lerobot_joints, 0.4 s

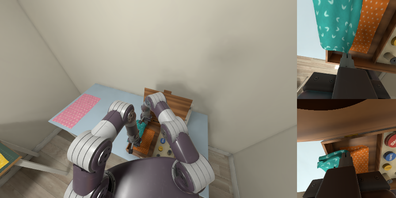R joints -16 71 2 80 -1 28 46, 508 -58 102, -1 -1 -100, -49 -87 1, 2. L joints -29 35 50 95 -9 1 8, 315 50 103, -1 1 -100, -49 -87 0, 2. Torso joints 861. Base. Camera 23 -11 938, 68 -9 -73, -14 -99 0
{"right_j1.pos": -16.4, "right_j2.pos": 70.6, "right_j3.pos": 2.4, "right_j4.pos": 79.8, "right_j5.pos": -0.7, "right_j6.pos": 27.6, "right_j7.pos": 46.4, "right_grip.pos": 2, "left_j1.pos": -28.9, "left_j2.pos": 34.6, "left_j3.pos": 49.7, "left_j4.pos": 94.8, "left_j5.pos": -8.7, "left_j6.pos": 1.4, "left_j7.pos": 8.4, "left_grip.pos": 3, "t1.pos": 861.4, "forward.pos": 0.0, "left.pos": 0.0, "turn_left.pos": 0.0}

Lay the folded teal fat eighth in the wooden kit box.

{"right_j1.pos": -13.8, "right_j2.pos": 74.9, "right_j3.pos": 5.0, "right_j4.pos": 79.0, "right_j5.pos": -0.9, "right_j6.pos": 21.5, "right_j7.pos": 44.1, "right_grip.pos": 5, "left_j1.pos": -34.9, "left_j2.pos": 38.2, "left_j3.pos": 60.5, "left_j4.pos": 80.0, "left_j5.pos": -8.1, "left_j6.pos": 1.5, "left_j7.pos": 13.8, "left_grip.pos": 6, "t1.pos": 861.2, "forward.pos": -0.1, "left.pos": -0.1, "turn_left.pos": 0.0}
